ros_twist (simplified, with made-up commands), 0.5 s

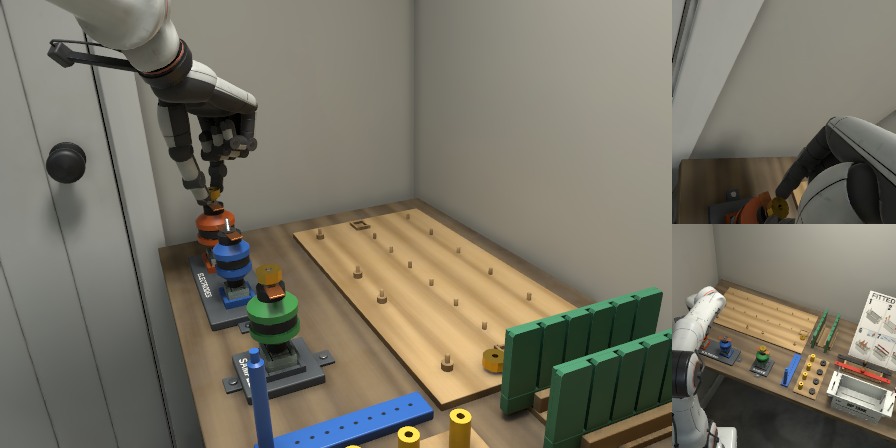R 563 58 989, 4 3 -100, 90 43 4, 9, tips 20 45 176, 22 89 178, 9 62 95, -14 59 84, -30 57 76. Camera 155 -610 1228, 65 66 -38, 69 -72 -5

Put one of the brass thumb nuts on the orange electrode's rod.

twist: {linear: {x: 0.001, y: 0.000, z: -0.003}, angular: {x: 0.00, y: 0.00, z: 0.00}}
gripper: {position: 0.000}
thumb: {thumb_x: 0.001, thumb_y: 0.004, thumb_z: 0.000}
index: {index_x: 0.001, index_y: -0.004, index_z: -0.002}
middle: {middle_x: 0.000, middle_y: 0.002, middle_z: -0.005}
ring: {ring_x: -0.002, ring_y: 0.002, ring_z: -0.002}
little: {little_x: -0.001, little_y: 0.002, little_z: -0.002}
